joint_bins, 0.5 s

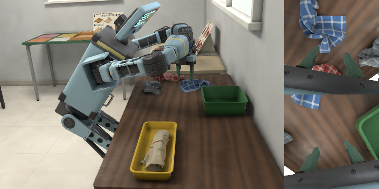R joints 140 33 -86 99 105 -100 2, 513 -138 137, 0 0 -100, 91 -41 0, 63. L joints 139 22 -85 91 103 -100 3, 521 70 136, 0 0 -100, -93 -37 0, 64. Torso joints 272. Base. Camera 475 -1737 645, -12 93 -35, 99 11 -6

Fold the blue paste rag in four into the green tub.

127 89 119 103 126 141 211 111 127 154 118 138 126 135 172 115 128 128 128 128
